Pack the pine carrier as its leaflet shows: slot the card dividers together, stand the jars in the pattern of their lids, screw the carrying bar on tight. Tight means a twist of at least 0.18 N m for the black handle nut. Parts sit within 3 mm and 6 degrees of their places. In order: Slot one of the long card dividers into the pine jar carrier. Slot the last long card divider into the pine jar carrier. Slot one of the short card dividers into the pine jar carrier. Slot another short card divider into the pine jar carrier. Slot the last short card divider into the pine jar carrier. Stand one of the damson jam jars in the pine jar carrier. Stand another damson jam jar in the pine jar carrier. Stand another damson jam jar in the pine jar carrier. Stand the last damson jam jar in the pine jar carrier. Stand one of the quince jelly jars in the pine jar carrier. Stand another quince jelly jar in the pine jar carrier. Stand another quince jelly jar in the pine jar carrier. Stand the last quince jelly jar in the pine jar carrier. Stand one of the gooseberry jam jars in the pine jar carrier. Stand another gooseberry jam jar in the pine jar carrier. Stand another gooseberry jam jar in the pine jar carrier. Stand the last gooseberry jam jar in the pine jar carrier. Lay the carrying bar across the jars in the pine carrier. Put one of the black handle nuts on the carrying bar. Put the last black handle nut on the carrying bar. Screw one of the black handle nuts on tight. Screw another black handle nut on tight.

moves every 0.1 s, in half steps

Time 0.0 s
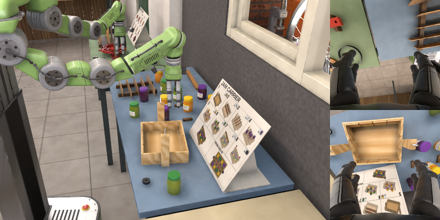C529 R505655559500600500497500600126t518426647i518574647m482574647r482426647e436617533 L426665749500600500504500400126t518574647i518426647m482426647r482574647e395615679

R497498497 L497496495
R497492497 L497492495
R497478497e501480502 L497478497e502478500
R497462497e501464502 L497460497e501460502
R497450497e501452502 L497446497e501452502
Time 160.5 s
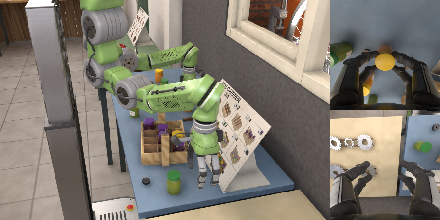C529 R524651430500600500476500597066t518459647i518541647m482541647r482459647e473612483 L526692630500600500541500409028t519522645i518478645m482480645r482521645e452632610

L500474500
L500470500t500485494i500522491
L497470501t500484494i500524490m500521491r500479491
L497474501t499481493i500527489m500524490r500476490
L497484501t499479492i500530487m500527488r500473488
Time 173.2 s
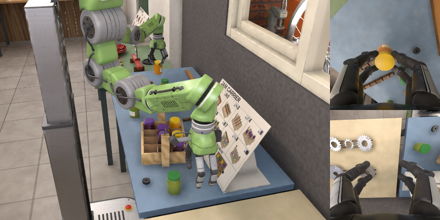C529 R521651430499600500476500597066t518459647i518541647m482541647r482459647e470612483 L483678726499600500594501465027t519521645i518478645m482479645r482521645e449615657

B455506502
B448508502
B446508502
B451507501
B462505501
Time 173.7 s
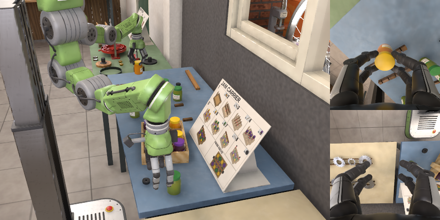C529 R491650428501600500476500597066t518459647i518541647m482541647r482459647e444612480 L452677723501600500594499466027t519521645i518478645m482479645r482521645e422615654

B478503501
hold
hold
hold
hold
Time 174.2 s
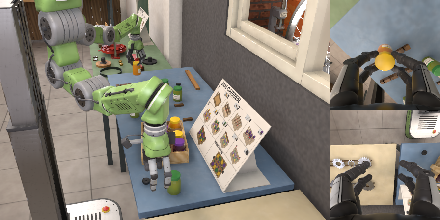C529 R492651428500600500475500597066t518459647i518541647m482541647r482459647e439612480 L452678723499600500594500466027t519521645i518478645m482479645r482521645e417614654

hold
hold
hold
hold
hold
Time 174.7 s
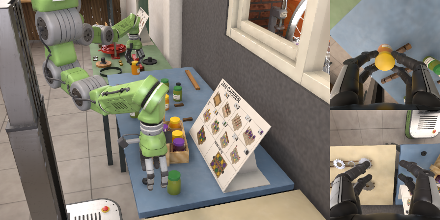C529 R490651428500600500475500597066t518459647i518541647m482541647r482459647e439612480 L450678723500600500594500466027t519521645i518478645m482479645r482521645e416615654

hold
L508496470
L514492440
L524492411500502500500
R496500496 L533490398500504500500
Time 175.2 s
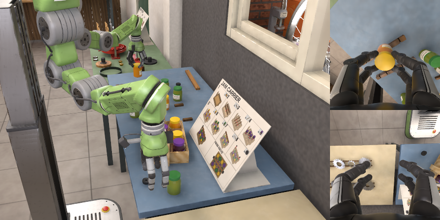C529 R490651428500600500475500597066t518459647i518541647m482541647r482459647e439612480 L454677709500600501594500465027t519521645i518478645m482479645r482521645e416619645

L538494392500512500500
L538494392498518499500
L538494392497522501500
L536494391497522501500
L536494391497522501500i501529487m501527488r501473488
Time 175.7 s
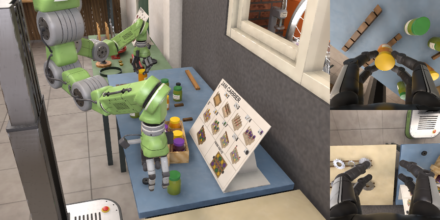C529 R490651428500600500475500597066t518459647i518541647m482541647r482459647e439612480 L464675680500600501586500449027t519521645i518478645m482479645r482521645e413625626

L534494392497522501500i501529487m501527488r501473488
L536494391498522499500i501529487m501527488r501473488
L536494391498522499500i501529487m501527488r501473488
L535494390497522501500i501529487m501527488r501473488
L532494391497522501500i501529487m501527488r501473488
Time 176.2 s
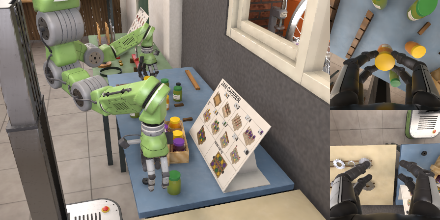C529 R490651428500600500475500597066t518459647i518541647m482541647r482459647e439612480 L474674651500600501574501433027t519521645i518478645m482479645r482521645e410627612

L528492389498522499500i501529487m501527488r501473488
L524490389498522499500i501529487m501527488r501473488
L516488387498522499500i501529487m501527488r501473488
L511486387498522499500i501529487m501527489r501473489
L505486386497520501500i501529487m501527489r501473489
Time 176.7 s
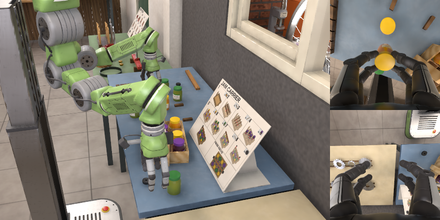C529 R490651427500600500475500597066t518459647i518541647m482541647r482459647e439612480 L479671621500600501559501420027t519521645i518478645m482479645r482521645e406627604

L501484386497520501500i501529487m501527489r501473488
L498484387498522499500i501529487m501527488r501473488
L495484388498522499500i501528487m501526488r501474488
L493484387497520501500i501528488m501526489r501474489
L493484387497520501500i501528488m501526489r501474489
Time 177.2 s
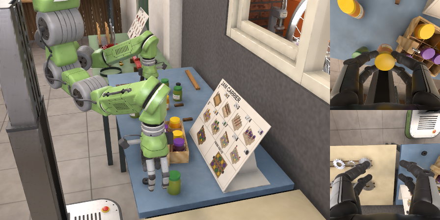C529 R490651427500600500475500597066t518459647i518541647m482541647r482459647e439612480 L478667591500600501543501410027t519521645i518478645m482479645r482521645e404626599

L494484386497520501500t499482493i501528488m501526489r501474489
L496486386498520499500i501528488m502526489r502474489
L501486386498522499500i502528488m502526489r502474489
L502490387497522501500i502528488m502525489r502474489
L507490387497522501500i502527488m502525490r502474489
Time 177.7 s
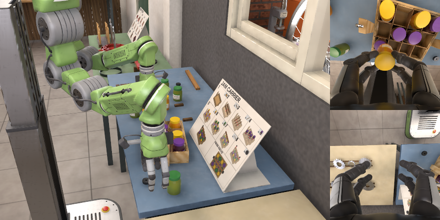C529 R490651427500600500475500597066t518459647i518541647m482541647r482459647e439612480 L478665560500600501525501403027t519521645i518478645m482479645r482521645e410624591

L509492386498522499500i502527488m502525490r502474489
L511492387498522499500i502527488m502525490r502474489
L511494387496522498500i502527488m502525489r502474489
L509498397496516498500i502527488m502525489r502474489
L507506410i502527488m502525489r502474489
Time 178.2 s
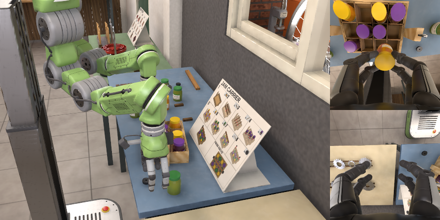C529 R490651427500600500475500597066t518459647i518541647m482541647r482459647e439612480 L481664531500600501508501400027t519521645i518478645m482479645r482521645e421621577

L506516438i502528488m502526489r502474489
L502520465i502528488m502526489r502474489
L497514487i502528488m502526489r502474489
Li502527488m502525489r502474489
Li502527488m502525489r502474489
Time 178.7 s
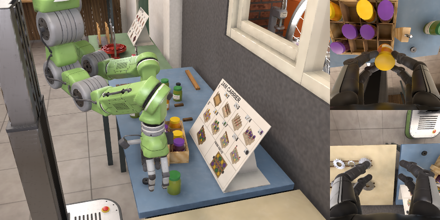C529 R490651427500600500475500597066t518459647i518541647m482541647r482459647e439612480 L482668524500600501508501400027t519521645i518478645m482479645r482521645e424622572

Li502527488m502525489r502474489
Li502528488m502525489r502474489
Li502528488m502526489r502474489
Li502528488m502526489r502474489
Li502528488m502525489r502474489
Li502527488m502525489r502474489
Li502527488m502525489r502474489
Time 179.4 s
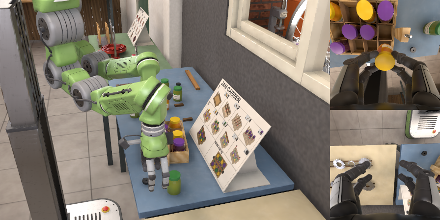C529 R490651427500600500475500597066t518459647i518541647m482541647r482459647e439612480 L482668524500600500508500400027t519521645i518478645m482479645r482521645e424622572

Li502527488m502525489r502474489
L496498503i502528488m502525489r502474489
L496502503i502528488m502526489r502474489
L496512504499500502500i502528488m502526489r502474489
L496528504i502528488m502525489r502474489
L496544503i502527488m502525489r502474489
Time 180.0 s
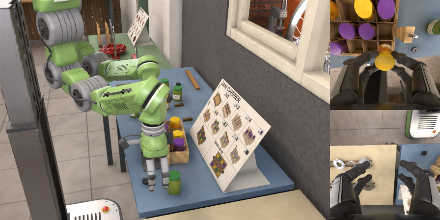C529 R490651427500600500475500597066t518459647i518541647m482541647r482459647e439612480 L482673525499600500508500400027t519521645i518478645m482479645r482521645e423624573

L497550501i502527488m502525489r502474489
L497550501i502528488m502525489r502474489
L497544501i502528488m502525489r502474489
L496542503i502528488m502525489r502474489
L496536503i502528488m502525489r502474489
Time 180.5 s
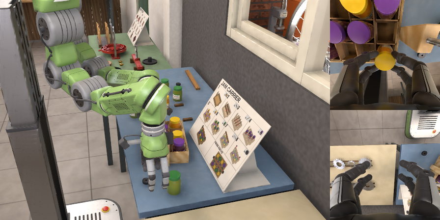C529 R490651427500600500475500597066t518459647i518541647m482541647r482459647e439612480 L481686525499600500508500400027t519521645i518478645m482479645r482521645e422628574

L497528501i502528488m502525489r502474489
L497518501i502528488m502525489r502474489
L497512501i502528488m502525490r502474489
L497506501i502528488m502525490r502474489
Li502528488m502525489r502474489
Li502528488m502526489r502475489
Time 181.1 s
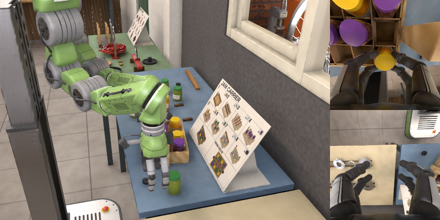C529 R490651427500600500475500597066t518459647i518541647m482541647r482459647e439612480 L482690524499600500508500400027t519521645i518478645m482479645r482521645e422630574

Li502528488m502525489r502475489
Li502528488m502525489r502474489
Lt499491497i501515495m501513496r501487496
Lt500501500i500501500m500501500r500499500
Li500499500m500499500r500501500
Lt500501500i500499500m500499500r500501500
Lt500501500i500499500m500498500r500501500
Lt500502500i500498500m500498500r500502500
L499486502t500510500i500491500m500490500r500510500
L499464502t499518500i500483500m500482500r500519500
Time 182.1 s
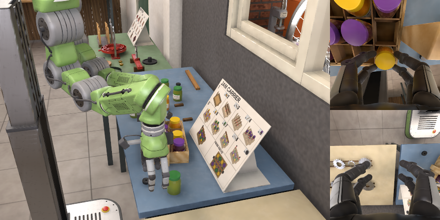C529 R490651427500600500475500597066t518459647i518541647m482541647r482459647e439612480 L482688525499600500508500400043t519530646i518471646m482472646r482528646e422630574

L496446507t499516500
L493440514t500508501i500491501m500491501r500510501
L487448531
L480458553500498500500
L478468576502494501500r500499500
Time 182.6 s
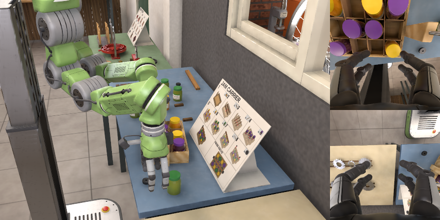C529 R490651427500600500475500597066t518459647i518541647m482541647r482459647e439612480 L479675533500600499509499400067t519541647i518459647m482459647r482542647e419628578

L480474595502492501500
L482480607502490501500
L487484612502488501500
L489486613502488501500
L489490613502490501500
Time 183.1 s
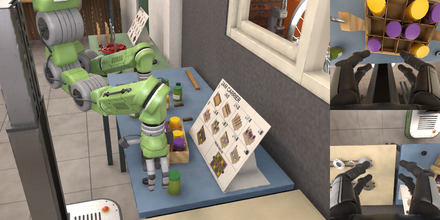C529 R490651428500600500475500597066t518459647i518541647m482541647r482459647e439612480 L476670562501600499519499402067t519541647i518459647m482459647r482541647e408628591

L489492613502490501500
L491492612504490502500
L496494612504490502500
L502498613502490501500
L511504613502490501500
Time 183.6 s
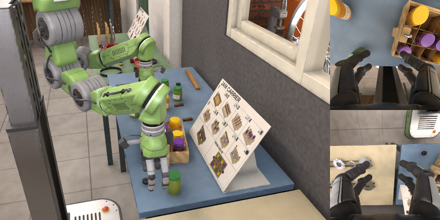C529 R490651427500600500475500597066t518459647i518541647m482541647r482459647e439612480 L476669591500600499528499404067t519541647i518459647m482459647r482541647e401626598

L524510610502490501500
L533516608502490501500
L540520605503490499500
L543524602503488499500
L547526599503488499500
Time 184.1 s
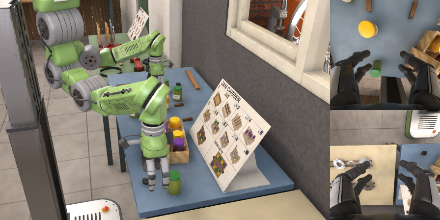C529 R490651427500600500475500597066t518459647i518541647m482541647r482459647e439612480 L486674618499600499537500407067t519541647i518459647m482459647r482541647e411626603

L546530592503490499500
L540532582
L529534563502496496500
L516536539
L506530519
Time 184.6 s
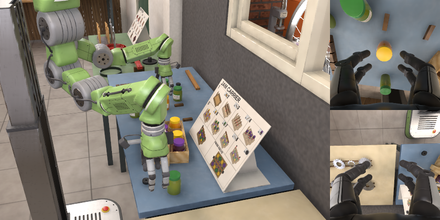C529 R490651428500600500475500597066t518459647i518541647m482541647r482459647e439612480 L495684634499600499541500409067t519541647i518459647m482459647r482541647e422627610

L501514507
hold
hold
hold
L497516501t500494500i500506500m500506500r500494500
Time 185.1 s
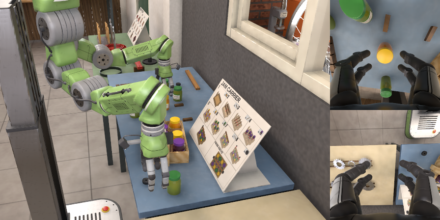C529 R490651427500600500475500597066t518459647i518541647m482541647r482459647e439612480 L495685635500600500541500409066t519541647i518459647m482459647r482541647e422628610

L497530501t500489500i500511500m500511500r500489500
L497532501t500488500i500512500m500512500r500488500
L497526501t500488500i500512500m500512500r500488500
L497518501t500489500i500512500m500512500r500488500
L497510501t500492498i500511497m500511497r500489497
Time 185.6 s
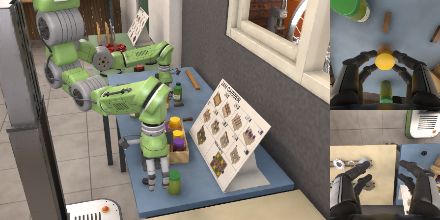C529 R490651427500600500475500597066t518459647i518541647m482541647r482459647e439612480 L495692635500600500541500409032t519523647i518476647m482476647r482524647e422630610

Lt500498500i500502500m500502500r500498500
Lt500495498i500506498m500506498r500494498
Lt500488496i500516495m500517495r500484495
L497500501t500480493i500527489m500528489r500473489
L497494501t499479492i500529488m500530487r500471488
L497486501t499481492m500528488r500473488
L499476502t499483493i500525490m500525489r500475490
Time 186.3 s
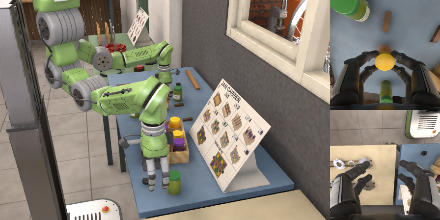C529 R490651428500600500475500597066t518459647i518541647m482541647r482459647e439612480 L495691635500600500541500409026t519521646i518478646m482479646r482521646e422630610

L499468502t499484494i500523491m500524491r500477491
L497466501t499485495i500522492m500522492r500478492
L497472501r500479492
Lt499486495i500521493m500521492r500480493
L499494502i500520493m500520492
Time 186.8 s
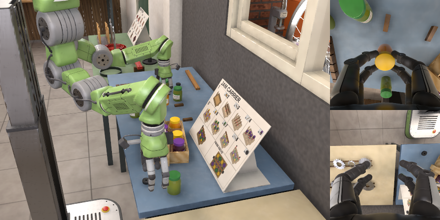C529 R490651427500600500475500597066t518459647i518541647m482541647r482459647e439612480 L495685635500600500541500409027t519521646i518478646m482479646r482521646e422628610

Lt499487495m500520493r500481493
Li500519493m500519493r500482493
L496494498r500482494
L496474496i500518494
L493456488
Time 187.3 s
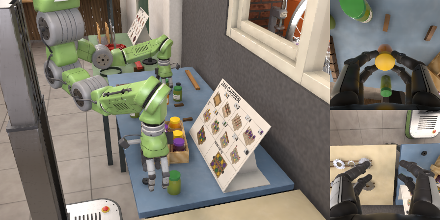C529 R490651428500600500475500597066t518459647i518541647m482541647r482459647e439612480 L495683634500600500541500409027t519521646i518478646m482479646r482521646e422628610

L486452473500502500500
L480458454500506500500
L471464432499510502500
L465468413499512502500
L461472403499514502500
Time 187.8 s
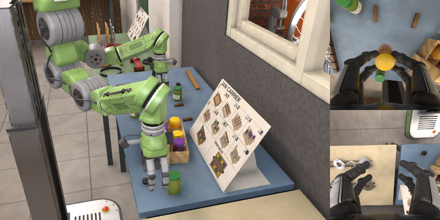C529 R490651427500600500475500597066t518459647i518541647m482541647r482459647e439612480 L489672620500600500535500406027t519521646i518478646m482479646r482521646e415625605

L460476400499514502500
L460480400499514502500
L463482399497514501500
L467484396497514501500
L471484396499514502500
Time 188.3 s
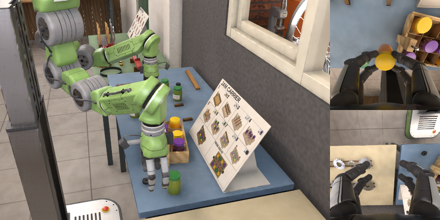C529 R490651427500600500475500597066t518459647i518541647m482541647r482459647e439612480 L479667593500600501523501403027t519521646i518478646m482479646r482521646e405625599

L483482395499514502500
L492484394497514501500
L502486392497514501500
L507490396497512501500
L509496415498510499500
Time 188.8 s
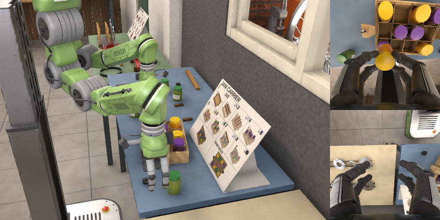C529 R490651427500600500475500597066t518459647i518541647m482541647r482459647e439612480 L478663564499600501510501401027t519521646i518478646m482479646r482521646e410623592

L506506434498506499500t500488496m500518494r500483494
L504518460
L501524480
L499516493
hold
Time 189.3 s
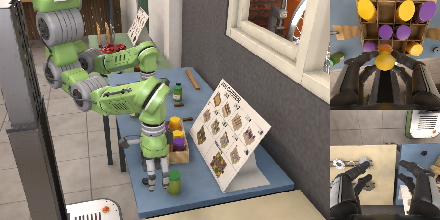C529 R490651427500600500475500597066t518459647i518541647m482541647r482459647e439612480 L479668554499600501508501400027t519521646i518478646m482479646r482521646e413625588

L497498501
hold
hold
hold
L499508502
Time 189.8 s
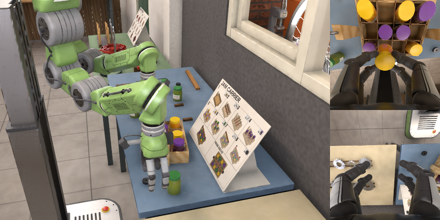C529 R490651427500600500475500597066t518459647i518541647m482541647r482459647e439612480 L479668554500600500508500400027t519521646i518478646m482479646r482521646e413625588

L496522503
L496536503
L497546501
L497550501
L497548501
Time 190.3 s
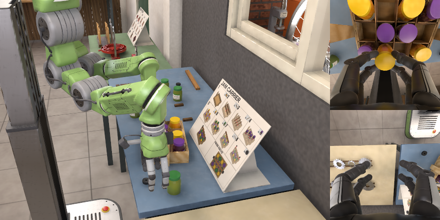C529 R490651427500600500475500597066t518459647i518541647m482541647r482459647e439612480 L479680554499600500508500400027t519521646i518478646m482479646r482521646e412630589

L497544501
L496540503
L496532503
L499524502
L499516502
